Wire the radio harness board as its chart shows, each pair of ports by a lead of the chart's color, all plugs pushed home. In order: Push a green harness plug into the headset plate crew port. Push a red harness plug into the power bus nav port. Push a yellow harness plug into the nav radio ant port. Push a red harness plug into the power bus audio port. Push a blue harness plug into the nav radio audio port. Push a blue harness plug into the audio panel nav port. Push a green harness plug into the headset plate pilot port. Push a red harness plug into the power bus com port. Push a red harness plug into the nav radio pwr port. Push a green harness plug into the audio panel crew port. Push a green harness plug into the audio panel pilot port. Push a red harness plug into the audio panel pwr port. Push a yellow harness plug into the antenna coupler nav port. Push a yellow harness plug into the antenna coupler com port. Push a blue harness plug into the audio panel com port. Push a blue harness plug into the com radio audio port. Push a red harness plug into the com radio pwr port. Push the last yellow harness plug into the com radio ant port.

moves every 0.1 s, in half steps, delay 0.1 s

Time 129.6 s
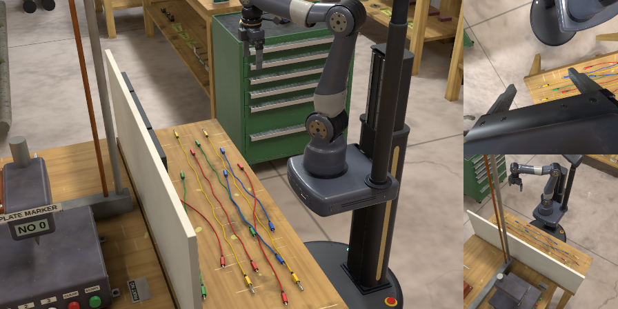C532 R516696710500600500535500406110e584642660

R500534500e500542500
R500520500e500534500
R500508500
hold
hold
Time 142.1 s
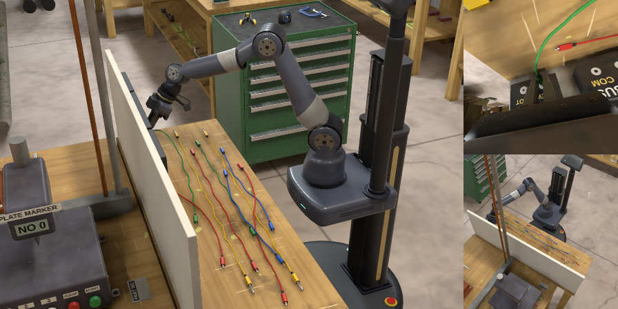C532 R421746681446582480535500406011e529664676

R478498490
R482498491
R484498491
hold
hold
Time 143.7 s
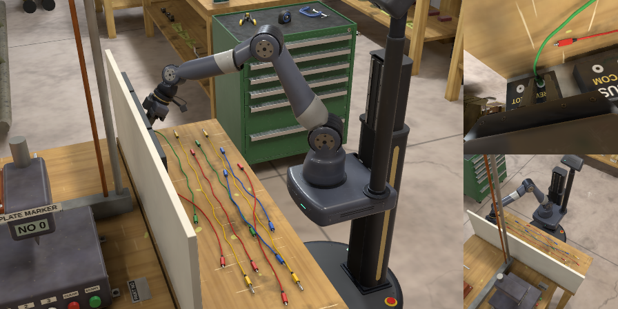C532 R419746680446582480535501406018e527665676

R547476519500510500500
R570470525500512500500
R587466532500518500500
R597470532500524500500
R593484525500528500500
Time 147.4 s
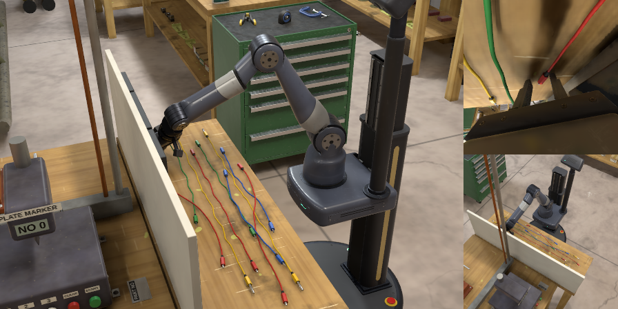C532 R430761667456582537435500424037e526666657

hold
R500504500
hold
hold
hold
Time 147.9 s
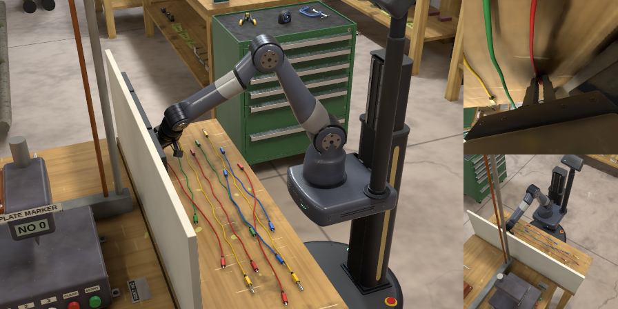C532 R430761667456581538435500424011e525666657

hold
R506488502498498499500
R517472505498496499500
R538454512500490500500
R552444514500482500500
R545436502500472500500
R528434487500466500500
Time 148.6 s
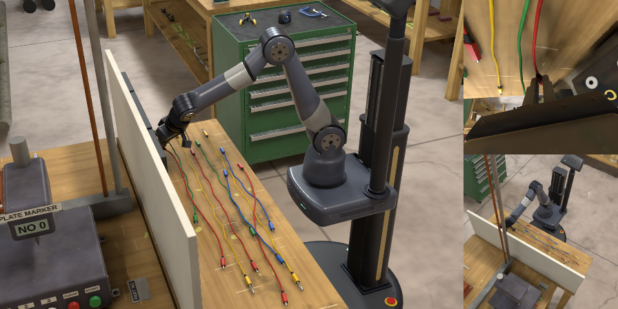C532 R437752669453582533442500419011e536660660

R512448480500466500500
R503462480500464500500
R501478482500464500500
R501490482498464499500
R500502484498464499500
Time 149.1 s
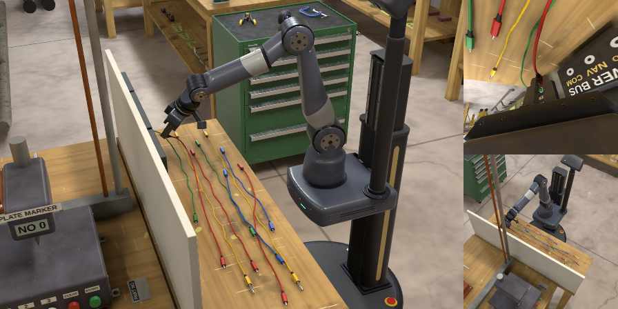C532 R440740664445582517472500404011e549655663

R498506485500464500500
R497508487500464500500
R498510485500464500500
R498510485500464500500
R496512484500464500500
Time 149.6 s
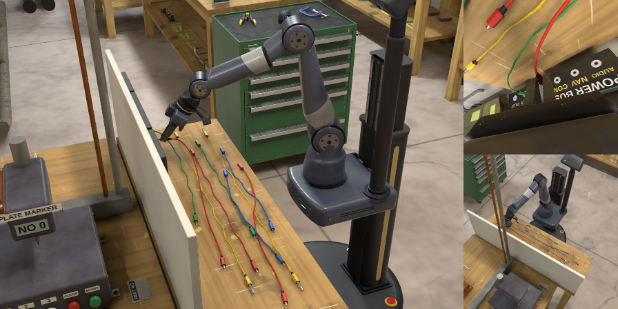C532 R440742660443582497505500400011e549655664

R482514481500466500500
R470514480500472500500
R472512482500480500500
R479508486499486502500
R489502493
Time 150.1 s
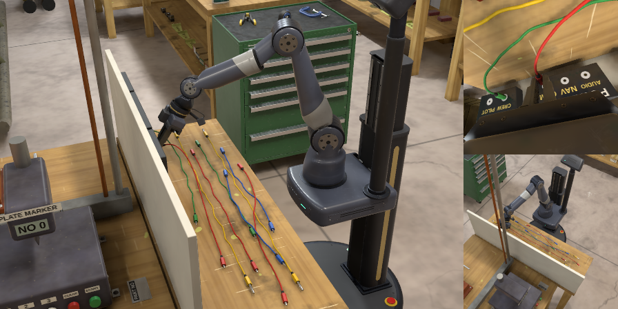C532 R434745655446582482532500405011e541658666

R499500498500498500500
hold
hold
hold
R492498498
R485498496500502500500
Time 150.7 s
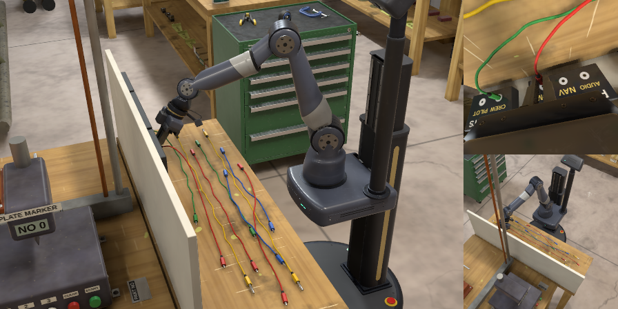C532 R433746654446582480535500406011e540658666

R483500495
R486500496
hold
hold
hold
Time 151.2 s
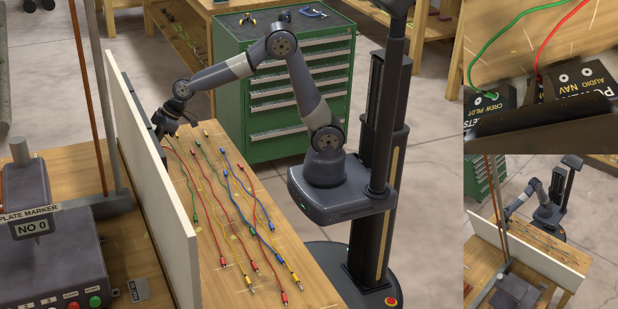C532 R430746653446582480535500406011e537659665

R492498498
R486498496
R483498493
R481498493
hold
hold
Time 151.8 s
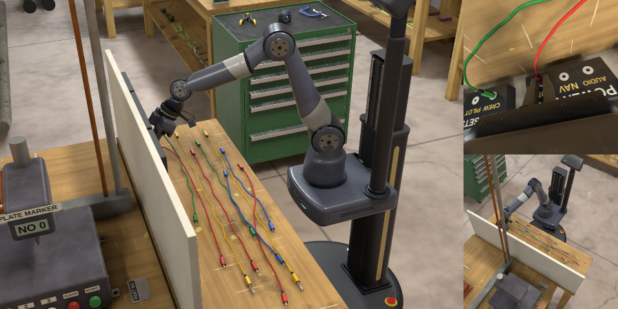C532 R428746652447583481535500406011e535660665

hold
R498498499
R504498501
R506498502
hold
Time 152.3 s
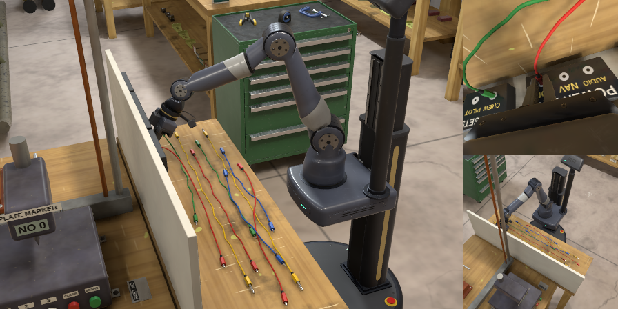C532 R428746652446582480534500406011e536660665

hold
R504498501500500500514
R504498501500500500507
R504498501
hold
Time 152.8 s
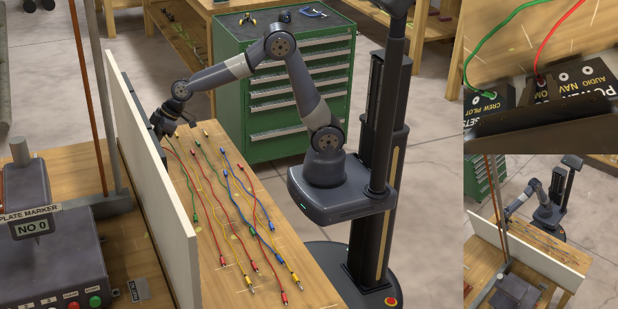C532 R428746652446582480534500406024e536660665

hold
hold
hold
hold
R509494505
R526486511500504500500
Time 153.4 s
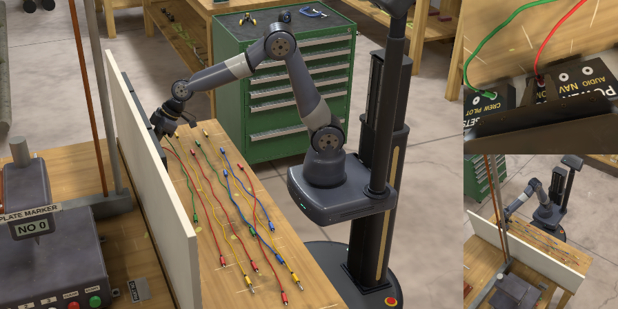C532 R429746652446582480534500406018e536660665

R546478521500512500500
R565470534500518500500
R579464546500524500500
R586466558500532500500
R584468566501536498500
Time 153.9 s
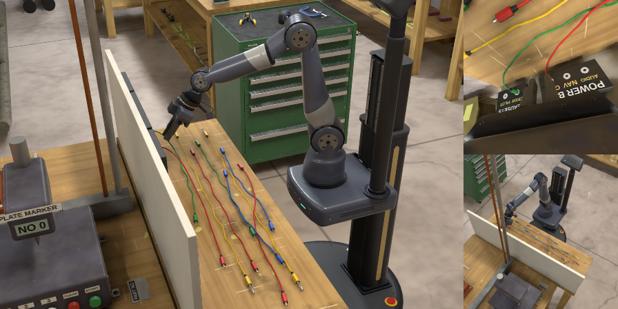C532 R445738661443581489519500402018e551654666

R577470566501538498500
R570476562501540498500
R559480559501540498500
R543486555500538500500
R530490550500538500500
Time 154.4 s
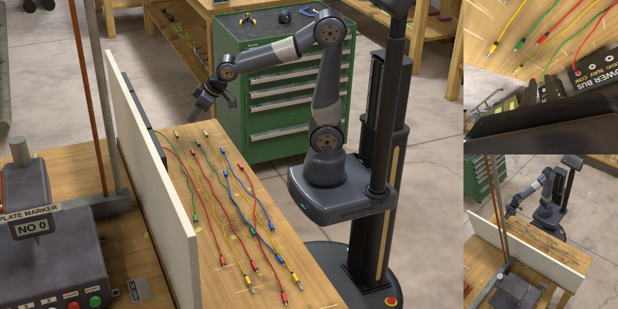C532 R463731678443582510483500401018e573651666

R516496542501538498500
R502502538501540498500
R489508534501540498500
R478510529502538501500
R470514525502538501500
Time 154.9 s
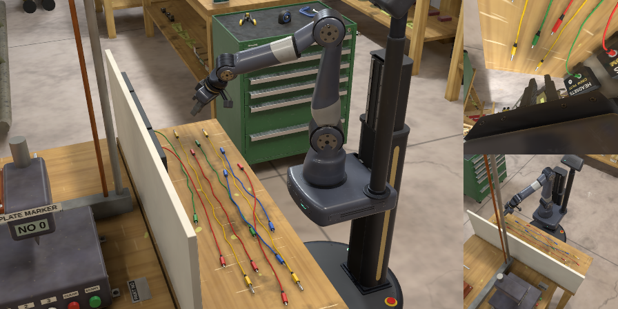C532 R465731688450582527452500412018e573651666

R467516522500538500500
R465518522500538500500
R465518522500540500500
R467518522500538500500
R467524522500538500500
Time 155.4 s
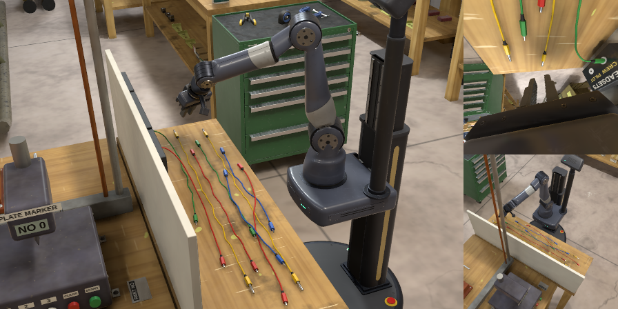C532 R455737695465582545421500439018e555653666

R468536520500536500500
R468550520502532501500
R473552517501526502500
R482540512499518502500
R492524506500510500500
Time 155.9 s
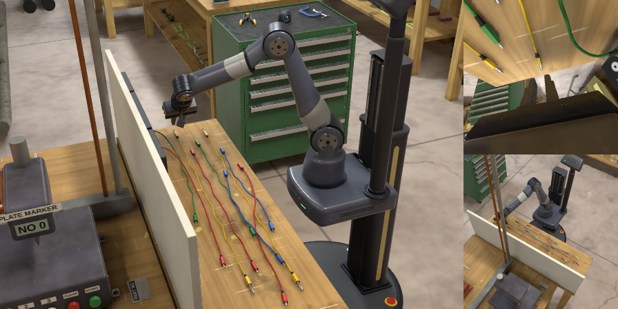C532 R447748700479582554407500464018e535660666

R498510501
hold
R502498501
hold
hold
hold
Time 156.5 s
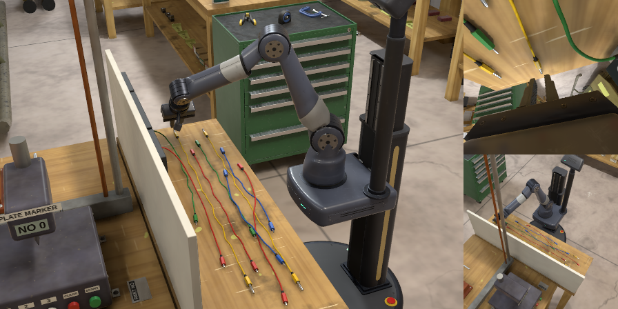C532 R446750700481582554406500467018e532662667

R502514501500502500500
R502530501
R501540498500502500500
R501540498
R502534501
R502520501
